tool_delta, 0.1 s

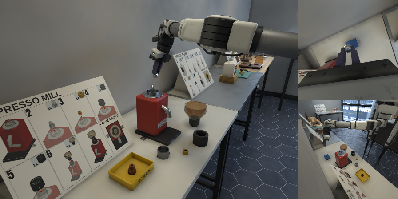R 32 243 970, -26 93 27, 72 0 70, 17. Camera 471, 0 38 93, 100 1 0

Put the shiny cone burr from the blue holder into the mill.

R494474456502499495494
